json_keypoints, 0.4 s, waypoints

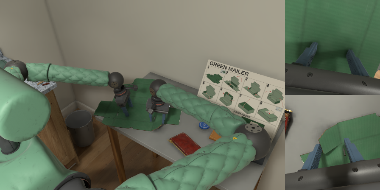R 724 56 53, -3 7 -100, -41 91 8, 54. L 731 261 17, 10 -22 -97, -91 -42 0, 70. Base. Camera -44 -540 1007, 58 52 -63, 62 -78 -7
{"right": {"points": [728.2, 47.9, 172.4, 739.7, 22.6, 49.9, 709.1, 90.1, 55.6]}, "left": {"points": [718.3, 287.3, 133.2, 690.0, 241.9, 16.8, 771.6, 279.8, 16.9]}, "base": [0.0, 0.0, 0.000]}

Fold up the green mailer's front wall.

{"right": {"points": [741.8, 21.0, 164.2, 744.7, 13.6, 39.1, 715.2, 77.9, 55.7]}, "left": {"points": [718.0, 285.6, 128.0, 689.2, 240.7, 11.5, 770.6, 279.0, 11.4]}}
